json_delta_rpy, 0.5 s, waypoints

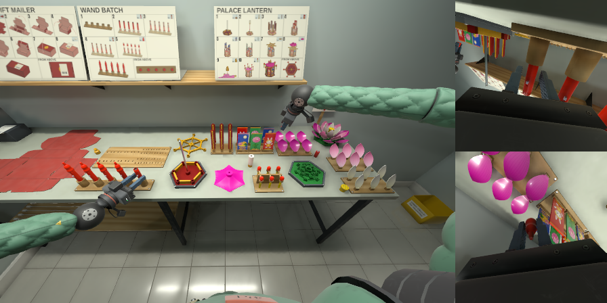R 787 -414 173, 37 -2 -93, -71 64 -30, 22. L 629 317 74, 85 -52 -10, 53 85 0, 36. Base. Camera 142 -12 611, 74 -11 -66, -15 -99 0

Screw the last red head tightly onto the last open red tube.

{"right": {"position": {"x": -25.7, "y": 150.7, "z": 31.5}, "rotation": {"roll": -12.1, "pitch": 8.9, "yaw": 40.1}, "grip": 0.00}, "left": {"position": {"x": 0.3, "y": 0.6, "z": -0.4}, "rotation": {"roll": -0.1, "pitch": 0.0, "yaw": 0.0}}, "base": {"forward": -0.1, "left": 0.0, "turn_left": 0.0}}
